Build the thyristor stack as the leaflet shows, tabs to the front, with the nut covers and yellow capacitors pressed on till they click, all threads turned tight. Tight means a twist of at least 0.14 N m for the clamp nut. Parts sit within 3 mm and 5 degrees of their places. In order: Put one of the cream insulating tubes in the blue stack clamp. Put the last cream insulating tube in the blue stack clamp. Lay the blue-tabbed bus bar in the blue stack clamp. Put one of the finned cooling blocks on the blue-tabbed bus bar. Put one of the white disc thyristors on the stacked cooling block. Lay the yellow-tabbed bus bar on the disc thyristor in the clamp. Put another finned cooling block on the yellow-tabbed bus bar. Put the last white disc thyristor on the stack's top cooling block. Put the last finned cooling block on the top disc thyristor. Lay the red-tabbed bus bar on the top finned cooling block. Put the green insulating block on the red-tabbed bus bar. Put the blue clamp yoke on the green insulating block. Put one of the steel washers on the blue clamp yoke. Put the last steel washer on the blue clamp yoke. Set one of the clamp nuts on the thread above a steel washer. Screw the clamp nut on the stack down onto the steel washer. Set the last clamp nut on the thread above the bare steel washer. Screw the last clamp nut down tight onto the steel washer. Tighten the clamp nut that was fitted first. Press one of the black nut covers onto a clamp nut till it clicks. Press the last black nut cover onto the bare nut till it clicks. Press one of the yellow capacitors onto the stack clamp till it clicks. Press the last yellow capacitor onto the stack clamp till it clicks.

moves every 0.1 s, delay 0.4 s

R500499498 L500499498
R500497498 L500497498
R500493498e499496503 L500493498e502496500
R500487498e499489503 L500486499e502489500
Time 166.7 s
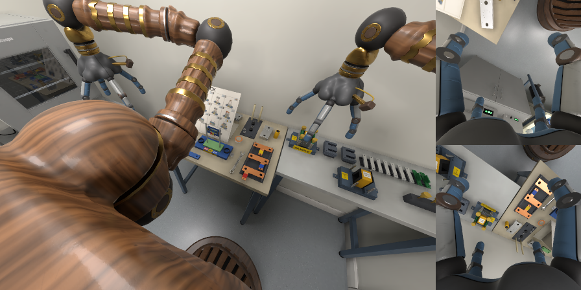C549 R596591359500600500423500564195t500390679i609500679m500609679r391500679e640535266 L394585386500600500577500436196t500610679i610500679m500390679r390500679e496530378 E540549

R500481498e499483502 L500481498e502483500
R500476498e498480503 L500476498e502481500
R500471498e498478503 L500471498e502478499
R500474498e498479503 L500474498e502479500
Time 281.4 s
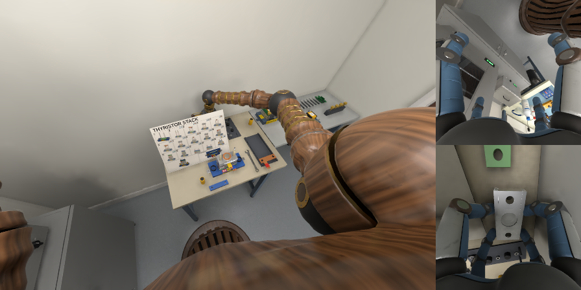C555 R484699435496599510550493586072t500453678i546505677m504545677r455495677e569595371 L370582203500600500593500538196t500610679i610500679m500390679r390500679e382519304 E478555

R501444497e505472504
R501444497t500519493i476485491m490476491r523513492e505471503
R501444496e502474503
R502444495i476483491r523514491e503472502
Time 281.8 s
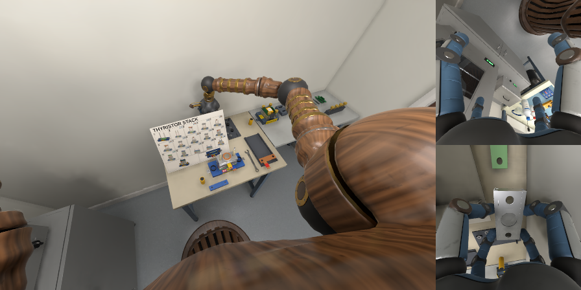C555 R484676435496599511550493586072t500453678i546505677m504545677r455495677e574583373 L370583203500600500593500538196t500610679i610500679m500390679r390500679e382519305 E478555

R504446491499499500500m489476491e506474500
R506448485i476482490m488476490e511474498
R510455474500498500500e518477495
R515465464500498500500i476481490m487476490r523515490e525482492
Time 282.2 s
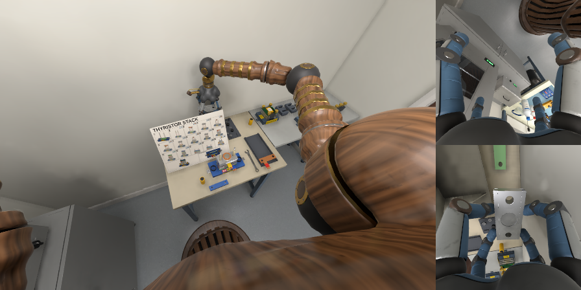C555 R485652433496599510550493586072t500453678i546504677m504545677r455496677e578569374 L370582203500600500593500538196t500610679i610500679m500390679r390500679e382519304 E478555

R518476457499498501500e529489490
R521488452499498500500m486476490r523517490e531494488
R521498450499498500500e528498488
R521504449499498500500e528502487
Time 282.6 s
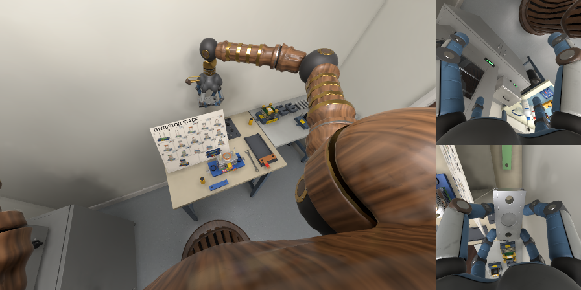C555 R489633423496599511548492588072t500453678i546504678m504545677r455496677e588559371 L370582203500600500593500538196t500610679i610500679m500390679r390500679e382519304 E478555

R521508450499498500500e526506487
R520512450499498500500m484476490r523518490e524508487
R520515451498498500500e522509487
R520517451498498500500e523509486
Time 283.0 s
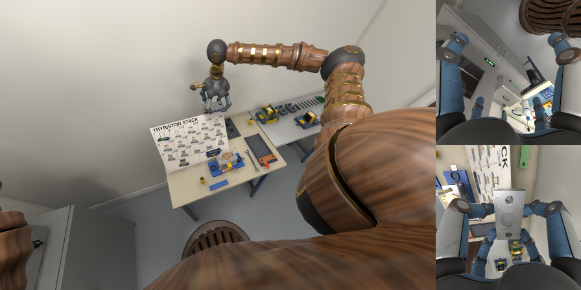C555 R498631402495599511545492589072t500453678i546504678m504545677r455496677e602557366 L370582204500600500593500538196t500610679i610500679m500390679r390500679e382519305 E478555

R519518452499498500500e521511487
R519521453499498500500m483476489r524519489e520513486
R518525456499498500500e517515487
R516529461499498500500i477481490m482476489e515518488
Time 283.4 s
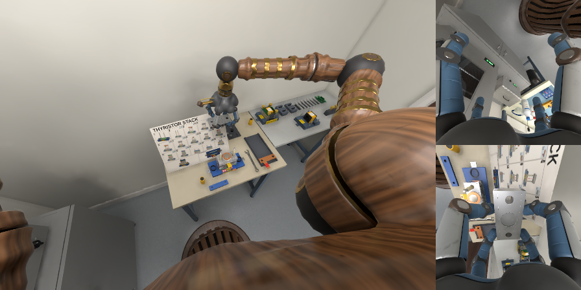C555 R507638382495599510542493590072t500453678i546504678m504545677r455496677e613560359 L370582204500600500593500538196t500610679i610500679m500390679r390500679e382519305 E478555

R511529472e508519492
R506526484499499500500e503516496
R502515492e500510499
R501503497e499503500
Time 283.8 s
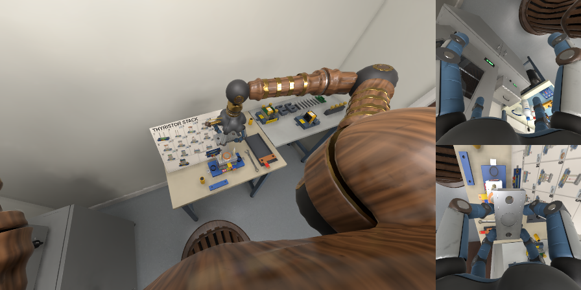C555 R514649363494599510539493592072t500453678i546504678m504545677r455496677e622567353 L370582204500600500593500538196t500610679i610500679m500390679r390500679e382519305 E478555

hold
hold
hold
hold
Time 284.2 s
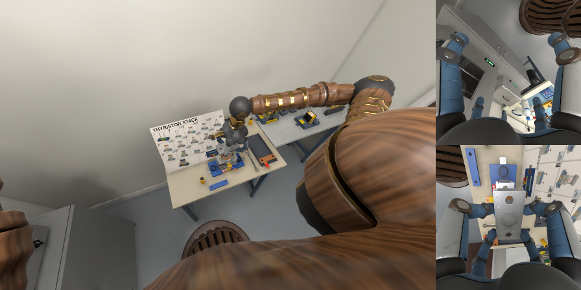C555 R516657359494599509539494592072t500453678i546504677m504545677r455496677e623571352 L370582204500600500593500538196t500610679i610500679m500390679r390500679e382519305 E478555

R499501500498500499500
R498505500497500498500
R499510500
R500514499
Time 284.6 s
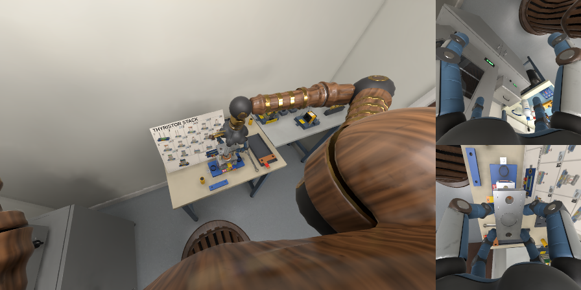C555 R516657359495599509539494592072t500453678i546504677m504545677r455496677e623571352 L370582204500600500593500538196t500610679i610500679m500390679r390500679e382519305 E478555

R500515498
R501515498
R501519498
R500522499e497513500
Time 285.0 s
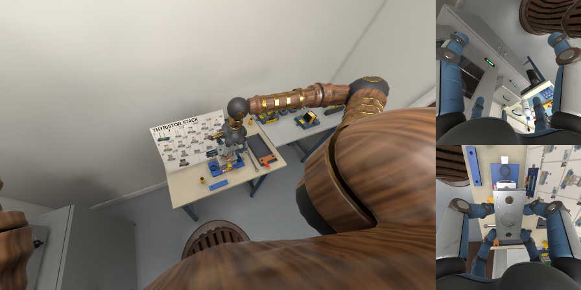C555 R516662359497600506538496592072t500453678i546504677m504545677r455496677e621574353 L370582204500600500593500538196t500610679i610500679m500390679r390500679e382519305 E478555

R500520499t501519492i476481490m481476489r523519490e497511500
R500515499e498508500
R500507499
hold
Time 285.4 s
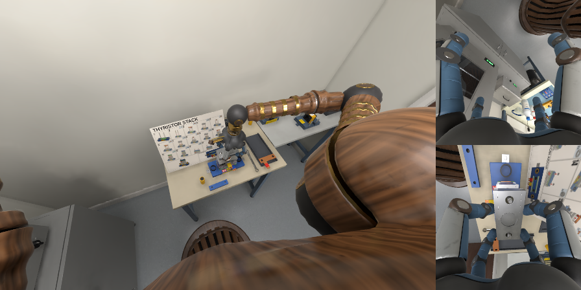C555 R516671360496600506539495592072t500453678i546504677m504545677r455496677e620580353 L370582204500600500593500538196t500610679i610500679m500390679r390500679e382519305 E478555

hold
hold
R500499499t501517493i481483494m484479491r518516494
Rt501507500i496483499m483486496r504517499
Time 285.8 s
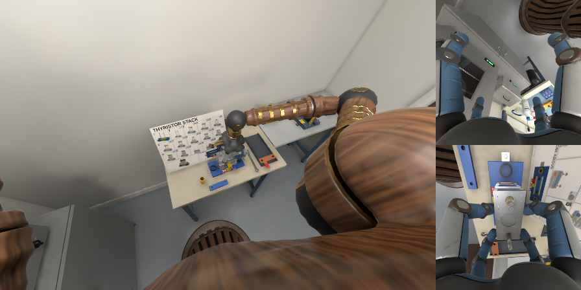C555 R516675359496600506538495592072t500453678i546504677m504545677r455496677e620582352 L370583204500600500593500538196t500610679i610500679m500390679r390500679e382519305 E478555

Rt501483506i530488507m489513505r469511507
Rt500459506i574496496m496541507r421504495
Rt500443500i583501484m498558501r411501481
Rt500458496i559505480m504542498r435496474
Rt500478495i527502485m502528494
Ri514500490r489499491
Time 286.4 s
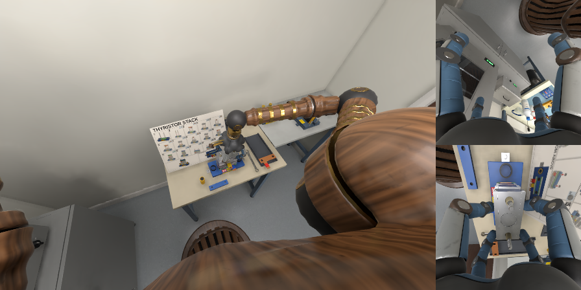C555 R516675360496600506538495592106t500434684i578495685m496560683r421504685e620582352 L370583204500600500593500538196t500610679i610500679m500390679r390500679e382519305 E478555

Rt500497499i510500492r491500492
Rt500498499m500503499r492500493
Ri505500496r496500496
R500494499500497500500t500510500m500495500r499500499
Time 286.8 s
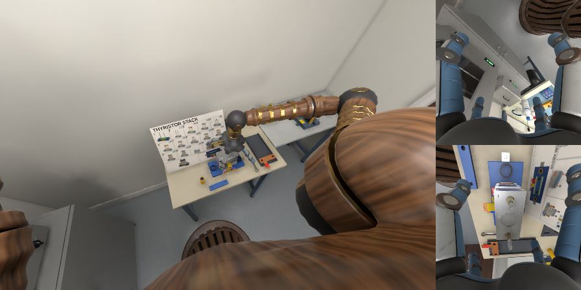C555 R516675360496600506538495592195t500392680i638500664m500607680r361500663e620582352 L370583204500600500593500538196t500610679i610500679m500390679r390500679e382519305 E478555

R501484499500492500500t500513500m500489500
R503478499500488499500t500511500m500489500
R506477499500484499500t500507499m500490499
R510479500500482499500t500505499m500490499
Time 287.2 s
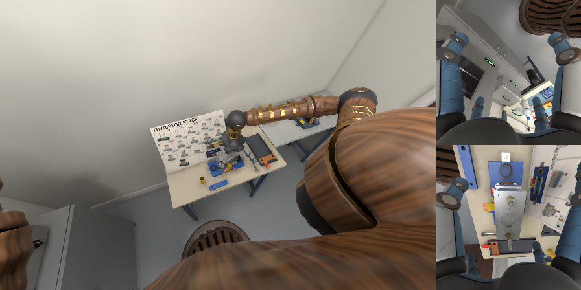C555 R516674360496600506537495593195t500393679i646500657m500608679r354500658e620581352 L370583204500600500593500538196t500610679i610500679m500390679r390500679e382519305 E478555

R516484501500482498500t500505500m500489500e510472495
R520489502500482498500t500506500m500488500
R522493502500482499500t500507500m500488500
R523498501500482499500t500508500m500488500
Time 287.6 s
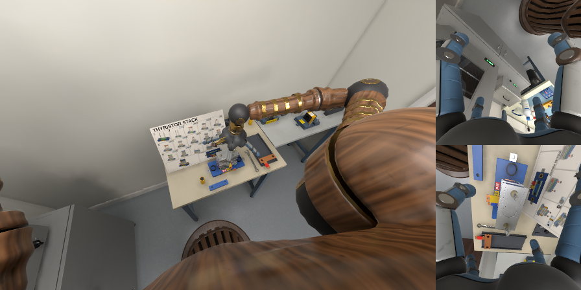C555 R519665360496600506515495599167t500406679i646500657m500593679r354500658e623572352 L370583204500600500593500538196t500610679i610500679m500390679r390500679e382519305 E478555

R524501502500482499500t500508500m500495500
R524503502500482498500t500508500m500495500
R523504502500482498500t500508500m500496500
R522505502500482499500t500508500
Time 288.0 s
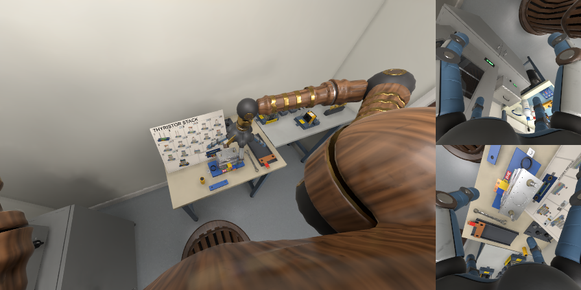C555 R528662361497600505487494599144t500415679i646500657m500578679r354500658e630563346 L370583204500600500593500538196t500610679i610500679m500390679r390500679e382519305 E478555

R522507502500482499500t500501500i498500502m500492499r501500501e510489488
R522508502500482499500t500497500i500500501m500499500r500500499
R522508502500482499500t500502500
R522508501500482499500r499500499
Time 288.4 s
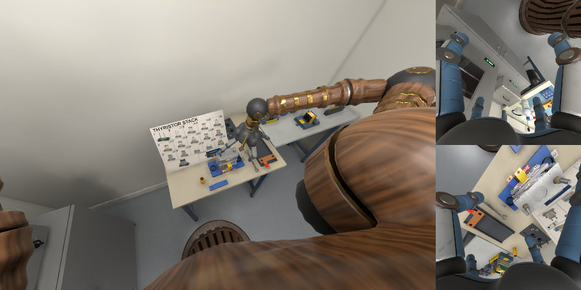C555 R538664362497600504460495591129t500425679i646500657m500573679r354500658e636559339 L370583204500600500593500538196t500610679i610500679m500390679r390500679e382519306 E478555

R522509501500482498500
R521509501500482498500
R520509502500482499500e503493494
R520510502500482499500e504492494
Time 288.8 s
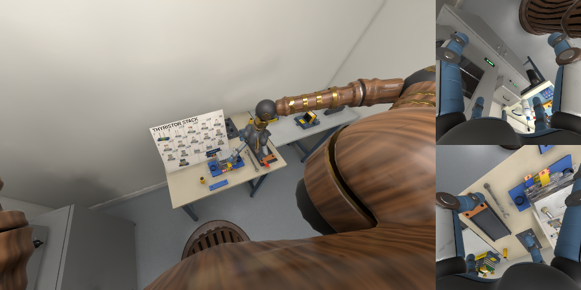C555 R547668364497600503436496577125t500426679i646500658m500572679r355500657e640554334 L370582204500600500593500538196t500610679i610500679m500390679r390500679e382519306 E478555

R521510501500482499500
R520510501500482499500
R520510501500482499500
R520511501500481499500
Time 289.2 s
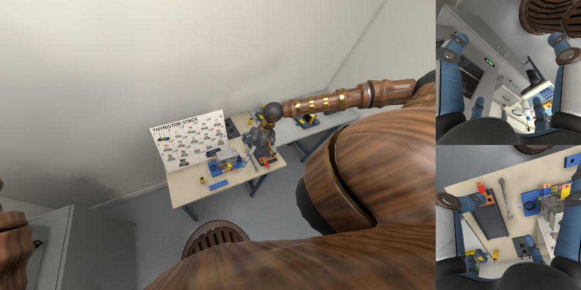C555 R557673365498600502417497556124t500427679i645500659m500572679r354500657e643551330 L370582204500600500593500538196t500610679i610500679m500390679r390500679e382519306 E478555

R520512501500482499500
R520512502500482499500
R519512502500482499500e500495500
R518513501500482499500
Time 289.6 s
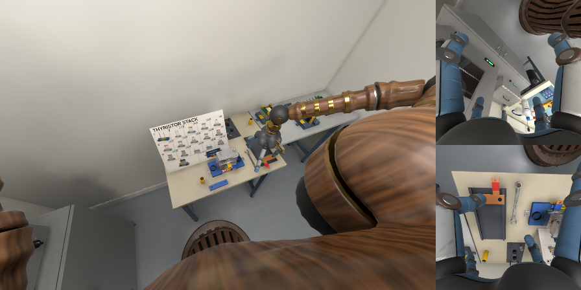C555 R565678366499600502405498530124t500427679i645500659m500572679r354500657e645550327 L370582204500600500593500538196t500610679i610500679m500390679r390500679e382519306 E478555

R516514501500482499500
R516516501500482499500
R515517500500482500500
R511518500500482500500e500510502
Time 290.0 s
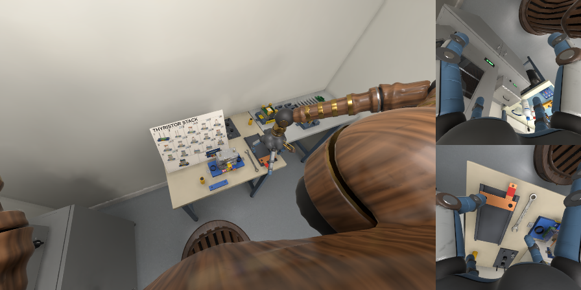C555 R574684367499600501400499502124t500427679i645500659m500572679r354500657e645549326 L369583204500600500593500538196t500610679i610500679m500390679r390500679e382520306 E478555

R508519499499483499500e502521500
R504515500500487499500e503523498
R501507499500494500500
hold
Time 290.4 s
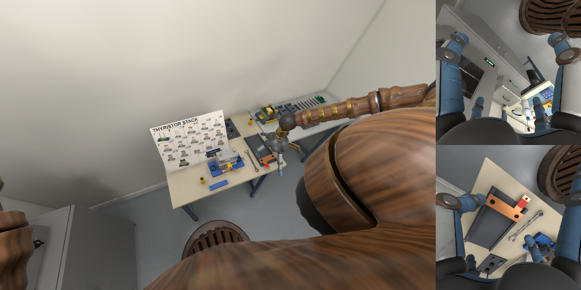C555 R580692368499600500403499474124t500427679i645500659m500572679r354500657e645551326 L369583204500600500593500538196t500610679i610500679m500390679r390500679e382520306 E478555

hold
hold
hold
R500511499
